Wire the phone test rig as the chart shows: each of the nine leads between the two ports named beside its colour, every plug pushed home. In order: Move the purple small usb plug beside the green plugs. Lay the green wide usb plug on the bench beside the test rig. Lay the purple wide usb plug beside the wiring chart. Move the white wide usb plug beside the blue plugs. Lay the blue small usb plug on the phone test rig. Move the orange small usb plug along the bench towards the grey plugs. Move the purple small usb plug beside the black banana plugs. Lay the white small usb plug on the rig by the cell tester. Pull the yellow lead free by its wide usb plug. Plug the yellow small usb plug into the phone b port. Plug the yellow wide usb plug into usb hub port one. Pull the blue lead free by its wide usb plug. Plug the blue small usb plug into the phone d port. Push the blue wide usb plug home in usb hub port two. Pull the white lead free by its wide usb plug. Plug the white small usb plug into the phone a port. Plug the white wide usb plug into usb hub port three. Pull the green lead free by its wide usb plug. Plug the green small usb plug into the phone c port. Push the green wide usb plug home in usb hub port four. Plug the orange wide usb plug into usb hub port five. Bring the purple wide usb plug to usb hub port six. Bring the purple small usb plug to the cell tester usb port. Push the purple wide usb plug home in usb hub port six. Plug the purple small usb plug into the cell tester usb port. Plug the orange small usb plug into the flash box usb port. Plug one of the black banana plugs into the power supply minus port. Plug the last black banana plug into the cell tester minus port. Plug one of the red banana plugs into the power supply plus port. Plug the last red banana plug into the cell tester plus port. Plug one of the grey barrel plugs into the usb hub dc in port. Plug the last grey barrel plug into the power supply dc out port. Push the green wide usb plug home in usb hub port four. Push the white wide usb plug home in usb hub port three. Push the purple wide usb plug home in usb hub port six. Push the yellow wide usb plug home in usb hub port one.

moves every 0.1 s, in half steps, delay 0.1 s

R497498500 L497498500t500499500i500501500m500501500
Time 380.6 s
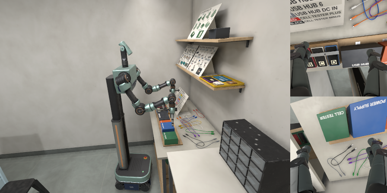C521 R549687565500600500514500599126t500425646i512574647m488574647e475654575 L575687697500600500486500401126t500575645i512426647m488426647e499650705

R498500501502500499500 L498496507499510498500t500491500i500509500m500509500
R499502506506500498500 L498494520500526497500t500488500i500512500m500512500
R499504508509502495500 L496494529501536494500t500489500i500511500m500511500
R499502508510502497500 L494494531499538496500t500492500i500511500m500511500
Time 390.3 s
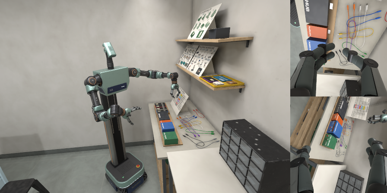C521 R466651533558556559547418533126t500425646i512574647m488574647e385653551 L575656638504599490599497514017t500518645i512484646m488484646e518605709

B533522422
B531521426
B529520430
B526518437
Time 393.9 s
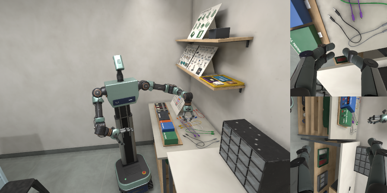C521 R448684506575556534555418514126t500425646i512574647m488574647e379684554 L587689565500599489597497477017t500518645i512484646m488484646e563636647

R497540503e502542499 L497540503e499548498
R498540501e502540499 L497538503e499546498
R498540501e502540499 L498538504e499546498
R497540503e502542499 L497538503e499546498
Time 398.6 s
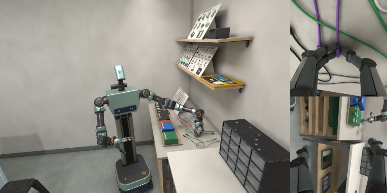C521 R448706507575556534555418514126t500425646i512574647m488574647e379708554 L620741578497600490598505521009t500514645i512488646m488488646e558676631

Lt500496500i500504500m500505500
Lt500501500i500502500m500499500
Lt500496499i500503499m500504499
Lt500491496i500507497m500507497
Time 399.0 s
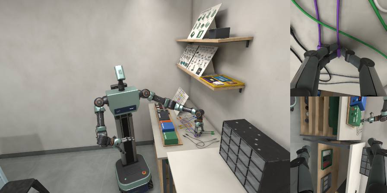C521 R448706507575556534555418514126t500425646i512574647m488574647e379708554 L620741578497600490598505521005t500512646i512491647m488490647e558676631

Lt500488495i500509496m500510496
L496504501
hold
hold
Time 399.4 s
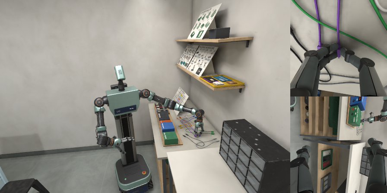C521 R448705507575556534555418514126t500425646i512574647m488574647e379708554 L620741578497599490598505521002t500511645i512492646m488491647e558676631

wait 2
L496490501
L497476503
L503466510500490500500
L508464516500478500500
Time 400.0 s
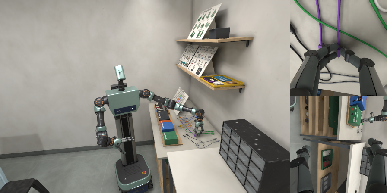C521 R448706506575556534555418514126t500425646i512574647m488574647e379708554 L620739578497599490598505521002t500511645i512492646m488491647e558675632

L514472523500468500500
L515480524500464500500
L516488526500462500500
L518490524500462500500
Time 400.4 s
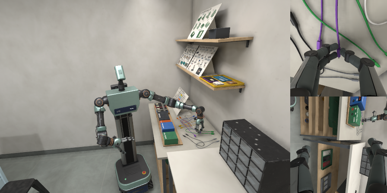C521 R448705507575556534555418514126t500425646i512574647m488574647e379708553 L623734581499599490591505541002t500511645i512492646m488491647e560671635

L518494522500462500500
L518496522500462500500
L516500523499462498500
L517502520499462498500
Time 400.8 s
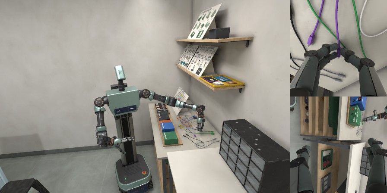C521 R448706507575556534555418514126t500425646i512574647m488574647e379708553 L627733586501600490577506564002t500511645i512492646m488491647e561669637

L515504518500462500500
L515506518500462500500
L515514518502462499500
L513518515500466500500
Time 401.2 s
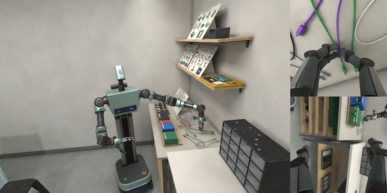C521 R448706507575556534555418514126t500425646i512574647m488574647e379708553 L631735590504599491556506583002t500510645i512492646m488491647e561669637

L506512508500480500500t500493497i500505498m500506497
L501502504
hold
Lm500506498
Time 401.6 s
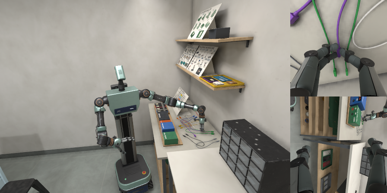C521 R448706506575556534555418514126t500425646i512574647m488574647e379708553 L633738592505599491542506591002t500510645i512492646m488491646e561670635

hold
hold
L497496500
L499494498
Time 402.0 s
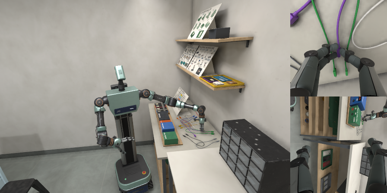C521 R448706507575556534555418514126t500425646i512574647m488574647e379708553 L633738592506599492542505591002t500510645i512492646m488490647e561670635

hold
hold
hold
L497506503
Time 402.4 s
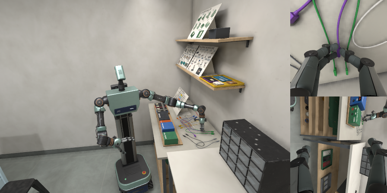C521 R448706506575556534555418514126t500425646i512574647m488574647e379708553 L634737591506599492542505591002t500510645i512492646m488490647e561670634

L497514503
L496516501
L497514500
L497508503
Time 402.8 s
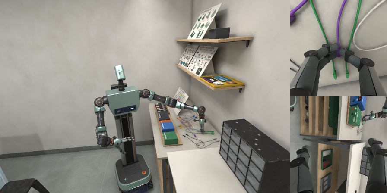C521 R448706506575556534555418514126t500425646i512574647m488574647e379708553 L634740591505599492542505590002t500510645i512492646m488490647e560671633

hold
Lt500491497i500506498m500508497
R500498500 Lt500490496i500507497
Lm500509496
